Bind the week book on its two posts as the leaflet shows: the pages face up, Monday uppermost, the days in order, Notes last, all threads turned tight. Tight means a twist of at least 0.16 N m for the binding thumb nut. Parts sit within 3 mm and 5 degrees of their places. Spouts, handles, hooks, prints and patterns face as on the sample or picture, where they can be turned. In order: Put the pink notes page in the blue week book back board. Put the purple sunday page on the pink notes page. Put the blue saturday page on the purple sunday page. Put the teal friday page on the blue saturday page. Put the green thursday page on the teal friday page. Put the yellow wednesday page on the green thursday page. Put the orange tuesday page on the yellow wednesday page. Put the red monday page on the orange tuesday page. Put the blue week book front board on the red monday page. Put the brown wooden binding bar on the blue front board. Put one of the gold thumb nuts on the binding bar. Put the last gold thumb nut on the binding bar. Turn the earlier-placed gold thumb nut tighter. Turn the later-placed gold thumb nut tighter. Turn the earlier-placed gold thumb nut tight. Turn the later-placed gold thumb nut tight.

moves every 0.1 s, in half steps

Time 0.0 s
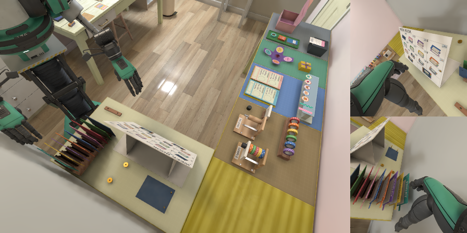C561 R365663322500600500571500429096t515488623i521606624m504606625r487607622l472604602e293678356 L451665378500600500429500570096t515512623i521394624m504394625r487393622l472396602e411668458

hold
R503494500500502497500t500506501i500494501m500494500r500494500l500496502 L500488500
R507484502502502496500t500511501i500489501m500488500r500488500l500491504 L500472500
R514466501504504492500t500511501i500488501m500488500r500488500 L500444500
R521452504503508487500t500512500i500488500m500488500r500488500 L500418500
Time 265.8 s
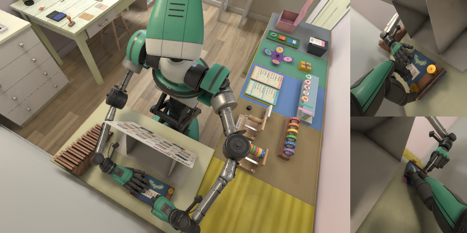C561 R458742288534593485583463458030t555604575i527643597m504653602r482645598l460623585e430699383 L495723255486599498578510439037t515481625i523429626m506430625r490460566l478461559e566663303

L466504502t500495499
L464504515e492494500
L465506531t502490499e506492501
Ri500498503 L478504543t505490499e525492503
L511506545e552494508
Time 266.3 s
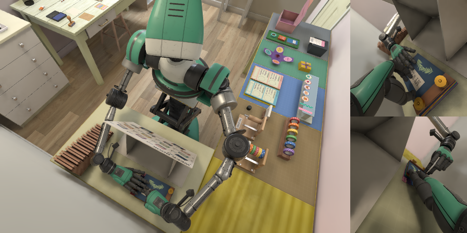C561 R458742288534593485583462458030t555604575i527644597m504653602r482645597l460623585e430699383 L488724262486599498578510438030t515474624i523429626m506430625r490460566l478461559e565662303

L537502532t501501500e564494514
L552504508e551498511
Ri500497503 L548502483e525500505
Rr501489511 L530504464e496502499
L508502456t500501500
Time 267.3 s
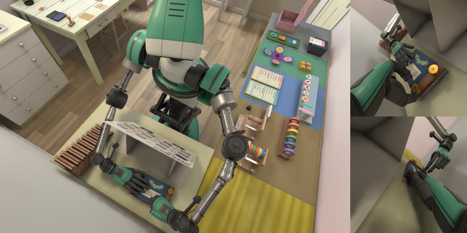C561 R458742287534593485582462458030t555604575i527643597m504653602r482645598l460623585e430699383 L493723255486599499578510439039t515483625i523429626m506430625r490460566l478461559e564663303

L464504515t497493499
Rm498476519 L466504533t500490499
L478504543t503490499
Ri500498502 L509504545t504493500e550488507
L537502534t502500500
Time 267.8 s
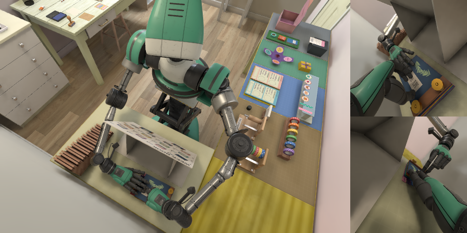C561 R458742287534593485582462458030t555604575i527643597m505653602r483645597l460623585e430699383 L489724263486599498578510438029t514474624i523429626m506430625r490460566l478461559e568662304

Rr500489510 L551502509t501503501
Ri500498503 L548502483t501503500
L530504464
Rr500490510 L508504458
Rr500489511 L490504457t500501500
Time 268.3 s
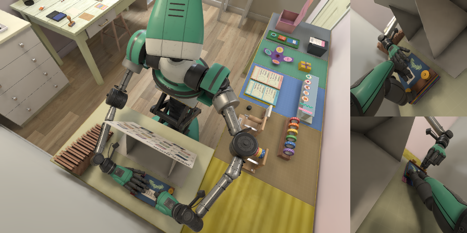C561 R458742287534593485582463458030t555604575i527644597m505653602r483645597l460623585e430699383 L498723259485599499578511438032t516476624i523429626m506430625r490460566l478461559e573662305

Ri499499501m497476520 L479504463
Rr500490510 L468502473
Rr500490510 L466502484t496499500
Ri500498502 L468502494
L473504495500496500500t494493499
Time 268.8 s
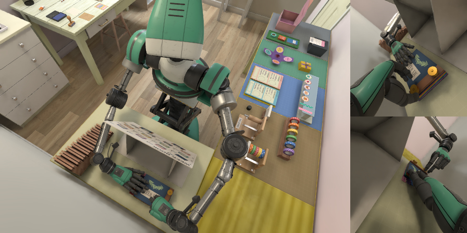C561 R458742288534593484582462457029t555604575i526643597m503653602r482644598l460623585e430699384 L493723255486599499579510439041t519485625i523429626m506430625r490460566l478461559e564664303

L477504484500484502500t493490499e494494499
Rm499477519 L483504475502472502500t493487498
L493502475502466502500t493485498
Rr501491509 L506504480504464499500t496488498
Rm499477519 L520502486502464500500t499494499
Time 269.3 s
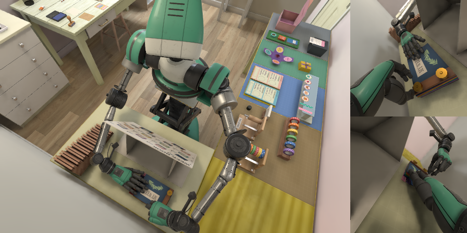C561 R457742287535592484582462457029t555604575i527643597m504653602r482644598l460623585e430699384 L492723251487599497592511461027t511471623i523429626m506430625r490460566l478461559e567663304

Rr501491509 L523502492502464500500t503503501
Rm500477519 L522502496502464500500t504506501
L518504501502464500500
L515504505502466500500e550484517
Ri500499501r501491509 L512504510504466501500e546482518
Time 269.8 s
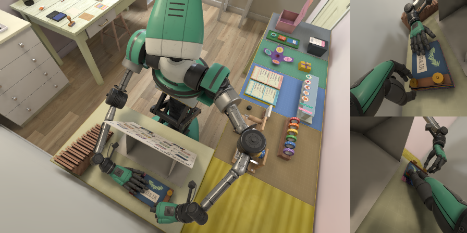C561 R457742287535592484582462457029t555604575i527643597m504653602r482644598l460623585e430699384 L497723251488599494599511492032t514476624i523429626m506430625r490460566l478461559e581660307

L510504512504464501500
L507506513504464497500
L503508514504466489500i500501500
L500510512504470487500m501500500
Ri500499502m500478518r501492509 L501510508504482491500i500502499
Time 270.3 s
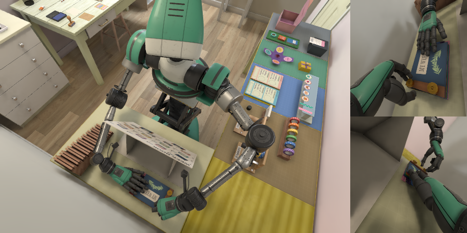C561 R457742287535592484582462457030t555604575i527644597m504653602r483645598l460623585e429699384 L498723255494600493597507521033t515476624i524429626m505427626r490460566l478461559e588655310

hold
Rr501491509 L502512502i500501500m501503500
Ri500499501r500489510 Lm501504499
L500508500m501505499
Rr500491508 L500498498
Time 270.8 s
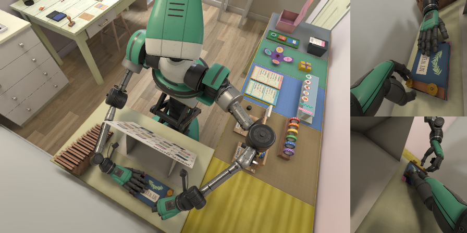C561 R457742287535592484582462457030t555604575i527644597m505653602r483645597l460623585e429699384 L498723255495600494597507523033t515476624i524429626m506427625r490460566l478461559e588655310

Ri500499500 L499488496m502505499
L499480494m501505499
Ri499498502m499477519r500490510 L499478492m501505499
Ri499497503r500491509 Lm499500500
Lm499498501
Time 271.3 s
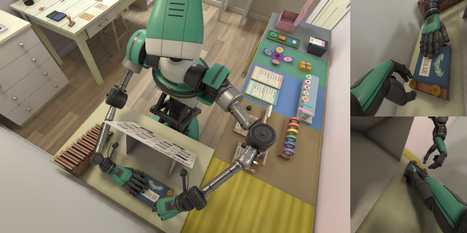C561 R457742288535593485582462457030t555604575i527643596m504653602r482645597l460623585e430699384 L498719255496600494597506522030t515476624i524430626m507432625r490460566l478461559e588654310

Rr500491510 Lm499497501
Ri500497503
L497506494500502498500
Ri500497504 L490514492498504498500
L486524492498506498500
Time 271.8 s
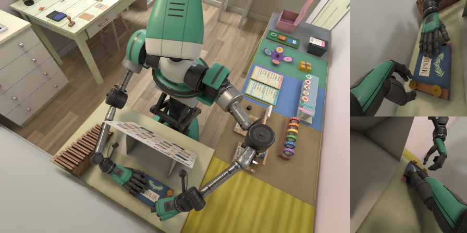C561 R457742288535593484582462457029t555604575i527643597m504653602r482645598l460623585e429699384 L497720254496600493598505520031t515476624i524430626m506430625r490460566l478461559e587654310

Rr501491509 L491532494
Ri500498502 L495530493
Rm500478519r500492508 L499520494
Le498492500
Rr500491508
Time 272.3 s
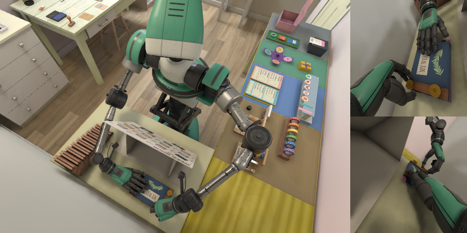C561 R457742287535593484582462457030t555604575i527643597m504654602r482645597l460623585e430699384 L496725254496600493598505519031t515476624i524430626m506430625r490460566l478461559e584655309

hold
hold
Ri500498503r500491510
Rr500491509 Lt500499500i500502500m500502500
Rr500491510 L500502498t500496500i500506500m500505500
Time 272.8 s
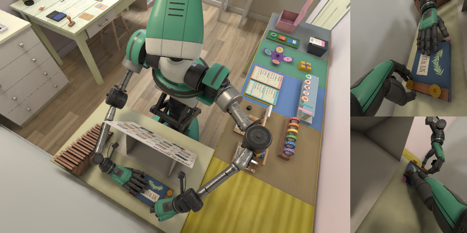C561 R457742287535593485582462457030t555604575i527644597m504654602r482645597l460623585e430699384 L496725254496600493598505519031t515476624i524430626m506430625r490460566l478461559e584655309

Lm500505500
Rm500477519 L500502498t500496500i500506500m500505500
Ri499498502r500491509 Lt500496501i500506500m500505500
Rr500492508 L500504498502500500500t500497500i500506499m500500499
L500504498502502500500t500496500i500501499
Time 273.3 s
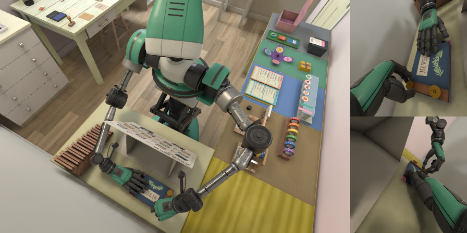C561 R457742287535593484582462457030t555604575i527644597m504653602r482645597l460623585e430699384 L496724254496600493598505519019t515470625i524438626m506434626r490460566l478461559e584654309

Rm500477519r500491509 L501504496502520500500t501495499i499504499m500504499
L501504496500544500500t502483495i498510497m500512497r500500498l501500499
L499504494500558500500t503472488i497517494m499518493r500500497l501500497
L501504494502562500500t503467485i497519492m499519491
L501504494502564500500t501469486i497518493m499517492r500500497
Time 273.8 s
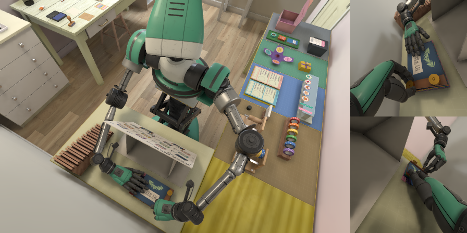C561 R457742287535593484582462457030t555604575i526644597m504653602r482645597l460623585e430699384 L496725254495600496597504478014t518467624i524439625m506437625r490460563l479461557e578659306

Ri500498502 L499502494500564500500t498478491i498514495m500512494r500500497l501499498
L499504494500564500500m500512495l501499498e424510484
L499504492500562500500t496477491r500500497l500500498
L499502494500542500500t496473489i498516494m500513494l500500498
L499502494500518500500t496470486i497518493m500515493r500499497l500500498
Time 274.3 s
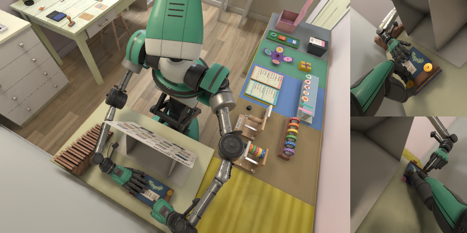C561 R457742287535592485582462457030t555604575i527643597m504653602r482645597l460623585e429699384 L496725253493600499577504437014t519468624i524440625m506438625r490460559l479460553e560663303

Lt496468486l500499498
Ri500498503r501491508 Lt496468485r500499498
L499504496t498473489i497515494m500513494
L499504496500490500500t498488496i499506498m500506498
Ri500498502r501490509 L499504496502478500500t500501500i500499500m499500500r500500501l500501501
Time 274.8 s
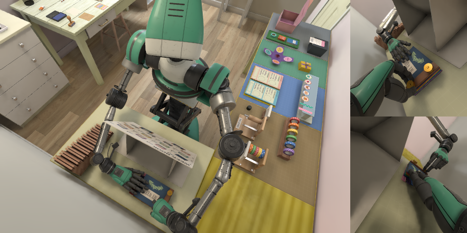C561 R457742287535593485582462457030t555604575i527644597m504653602r483644597l460623585e430699384 L496725253494600498580504440015t519468624i524439626m506437625r490459557l478459552e561663303

Ri500497503r501490510 L502502498502470500500t500501500m500499500
Ri500498502 L502502498500466500500t500501500i500498500m500499500
L500504498500448500500t500501500i500498500m500498500e565482512
Rm500477519r500490510 L500504498500426500500t500504500i500495500m500496500
L500504500500412500500t499507500i499492500m500493499r500501504l501500503
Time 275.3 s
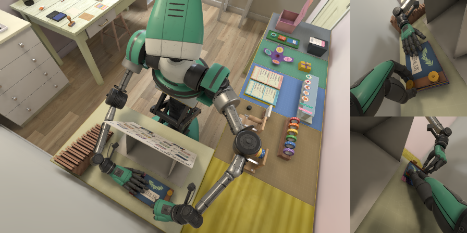C561 R457742287535593485582462457030t555604575i527643597m504653602r483644597l460623585e429699384 L496725253495600495598504483024t519472624i524434626m506433626r490459558l478460553e575659305

L498502500500412500500t497506500i499492499m500496499l501501504
L496502501500436502500t497503500i500497500l500500502
L496500499500470502500r500500502l500500502
Lr500500502l500500502
Rr500491510 L499504496i500501500l501501503
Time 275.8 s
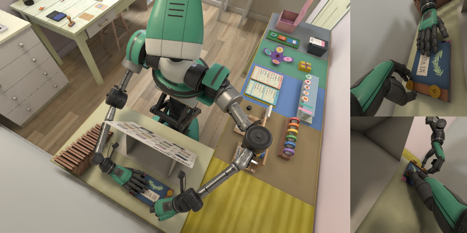C561 R457742287535593485582462457030t555604575i527643597m504653602r482644597l460623585e429699384 L496724254496600493598505519032t516477624i524430626m506430625r491460564l479461557e585655309

Ri499498501 Lt499499500i500502500r500500503l500500503
L499504496500492500500t500495500i500506500m500504501e500492500
Rr500492509 L499504496500480500500t500495500e505484503
Ri499497503m501477518r500490510 L499502496500482500500t500495500i500506500m500504500
Ri500498503r500489511 Lt500496500i499506500m500506500
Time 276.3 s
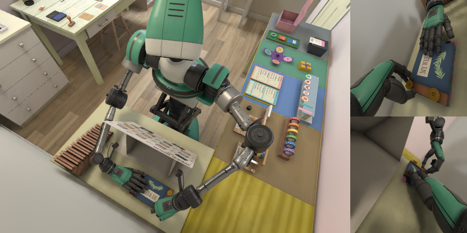C561 R457742287535593484582462457029t555604575i526643597m504653602r482645598l460623585e429699384 L496724254497600493596505529022t515471624i524437626m506433626r491460566l478461560e585653309

Rr501487512 L501504496502498500500t500496500i499506500m500506500
Ri500498503r500489510 Lt500496500i500502499m500501499
Rm500477519r500490509 L501506496502518498500t500499500i500503499m500503499
Ri500499501m500478518r500492508 L503506495500546498500t501486495i499509497m500509496r500499498l500500498
L501504494500566500500t502474489i497516494m500516493r500500497l501500497
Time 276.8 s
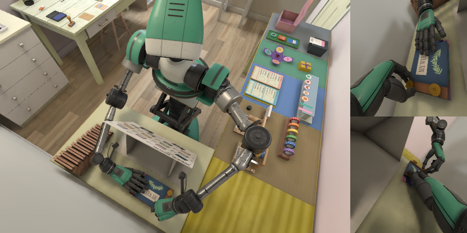C561 R458742287535593485582462457029t555604575i527643597m504653602r482645598l460623585e429699384 L496725254497600494599504510016t517468624i524438626m506436626r490460565l478461559e584655308

Ri500499501m500477519 L501504494502572502500t503468485i496520492m499519491
L501504494502572502500t501470486m499517492r500500497l501499497e441518481
Ri500499502 L501502494502570500500t498472488m500515494r500500497
Rm500477520 L500502492500570500500t496471487i497521492m501514494l500500498
L500504492500570500500t494472487r499500497l500500498
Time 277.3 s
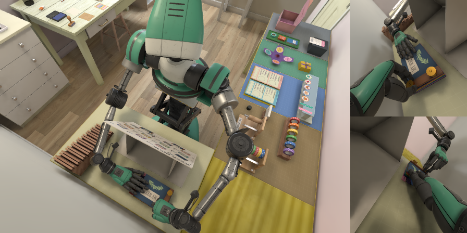C561 R457742287535593485582462457030t555604575i527644596m504654601r482645597l460623585e430699384 L496725253494600497589504455012t523466623i523438626m505439625r491460561l479460555e569661304

Ri500499501 L501504494500552500500t492472487l500500498
Rr500490509 Lt491472487r500499497l500499498
L501504496500506498500
Lt490472487r500499498l500499498
Ri500498502 Lt495475489i497519492m500512494
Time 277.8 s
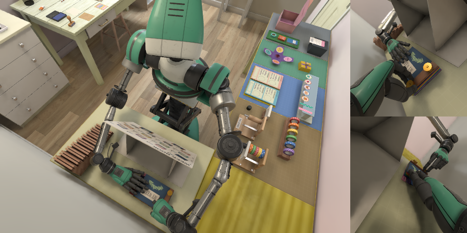C561 R457742287535593485582462457030t555604575i527644596m504654602r482645597l460623585e430699384 L496725253494600499577504436012t523465623i524438626m505439625r490459557l478459552e559663303

Rr500489510 L501504496500492500500t495488496i499509497m500506497l500500499
L501504496500478500500t500501500i500499500m501500500r500500501l500501501
L501502496500474500500m500499500
Ri500498502m501476520r500489510 L500502498502478500500t500501500i499499500m500499500l500500501
L500504498502474500500t500502500i499499500m500499500e534486506
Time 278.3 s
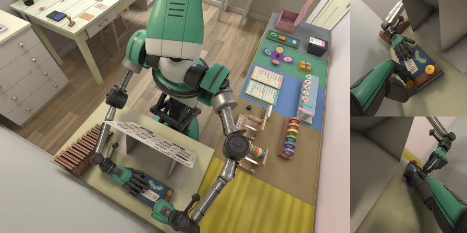C561 R458742287535593485582462457030t555604575i527643597m504654602r482644597l460623585e430699384 L496725253494600498585504448017t523468624i524436626m505437626r490459558l478460553e566662303

Rr500490510 L500504498500462500500t500503500i500497500m500497500
Rm500476519 L500502500500442498500t496508500i500492499m501492499r500501503l501501502
L500502500500424498500t494507500i500495499m501492499r500502503l501501504
Rr500489511 L498502500500416500500t494505501m501495500r500501506l500500503
Ri500498502 L498502500498418500500t496502501m501500501l500500503e553464521
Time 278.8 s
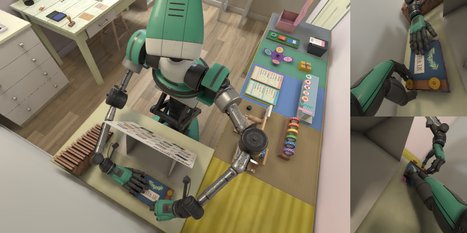C561 R458742287535593485582462457029t555604575i527643597m504653602r482644598l460623585e430699383 L497725254497600495600503499032t518475624i524429625m506429625r490461562l479460556e581658307

Rr500490511 L496502499500434502500t497501501i500501500e529458515
Ri500498503r500491510 L498502498500462502500r500500502l500500502
Rm501477519 L497502496t499500500r500499502
Rr500492509 Ll500500501
Ri500499502 Ll501501501
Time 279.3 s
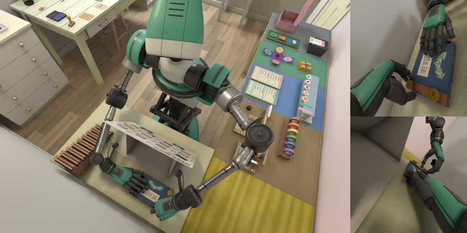C561 R457742287535593485582462457030t555604575i527643597m504653602r482645598l460623585e430699384 L496725254497600493595505529031t515476625i524430625m506430626r490460566l478460559e585652309

Ri500499501r500492508 L499504496500504500500t500494500i500504500m500505500l501501501
Ri500499501m500477519r500490510 L499502496500514500500i500505500m500506500
Rr500491509 L499502494502518500500t500494500i500505500m500506500
Rr500492508 Lt500495500i500505500
Rm500478518 Lt500495500i500505500m500501499
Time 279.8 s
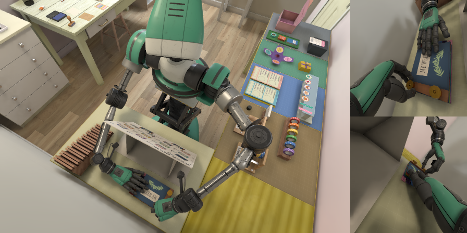C561 R457742287535592484582462457029t555604575i527643597m505653603r483644599l460623585e429699384 L496724254497600494598504521020t515470625i524436626m506435626r490460566l479461559e584654309

Rm500479518r500492507 Lt500496499i500502500m500503499
Rr500492507 L499504496500508500500t501483494i499507497m499510496r500500498l500500499
Rr500493506 L501504496500528500500t502474489i498512495m499514494r500500497l500500497
Rr499493505 L501504494500544500500t502475490
Ri500499500r499494504 L499504494502552502500t502475490i498513496m500515494r500500497l501500497
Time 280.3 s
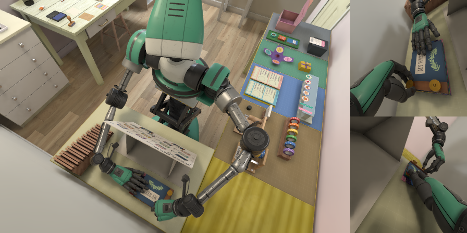C561 R457742287535593484582462457029t555604575i527643597m504653602r483645598l460623585e429699384 L496725254496600494600504504015t517467624i524437625m505437625r490460564l479461557e582656308

Rm500479518r499495504 L499502494502552502500r500500497l501499498
Ri500499501r499494504 L499502496500554500500t499475490l501499498e452514483
Ri500498502 L499502496500546500500t497472488i497516494r500500497l500500498
Ri500499501m500478519 L500502498500526500500t495469486i497518493m500515493l500500498
Ri500498503 Lt494468485r499500497l500500498
